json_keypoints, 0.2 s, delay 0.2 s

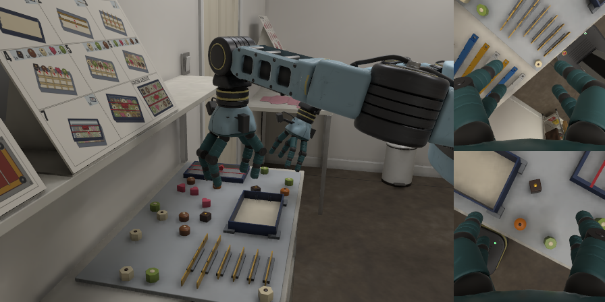R 462 -315 944, 38 18 -91, 42 -91 0, 112, tips 19 -66 131, 19 66 131, -19 66 131, -19 -66 131. L 554 174 1081, 0 0 -100, -77 -64 0, 63, tips 19 39 131, 19 -41 131, -19 -41 131, -19 41 131. Base. Camera 443 875 1364, 16 -93 -32, -99 -17 1
{"right": {"points": [415.9, -336.4, 1053.0, 434.2, -255.1, 944.4, 489.6, -374.5, 944.1], "thumb": [18.6, -65.9, 131.1], "index": [18.6, 65.9, 131.1], "middle": [-18.6, 65.8, 131.2], "ring": [-18.6, -65.8, 131.2]}, "left": {"points": [553.8, 173.5, 1201.4, 522.1, 147.4, 1081.3, 586.0, 200.3, 1081.6], "thumb": [18.6, 38.5, 131.4], "index": [18.6, -40.5, 131.5], "middle": [-18.6, -40.5, 131.5], "ring": [-18.6, 40.6, 131.5]}, "base": [0.0, 0.0, 0.000]}

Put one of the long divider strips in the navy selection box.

{"right": {"points": [415.9, -336.0, 1053.0, 434.1, -254.7, 944.3, 489.5, -374.2, 944.1], "thumb": [18.6, -65.8, 131.2], "index": [18.6, 65.7, 131.2], "middle": [-18.6, 65.7, 131.2], "ring": [-18.6, -65.7, 131.2]}, "left": {"points": [529.2, 186.0, 1133.6, 505.9, 177.3, 1013.8, 550.9, 195.0, 1013.5], "thumb": [18.5, 19.2, 131.4], "index": [18.6, -22.2, 131.5], "middle": [-18.6, -22.3, 131.5], "ring": [-18.6, 22.3, 131.5]}}
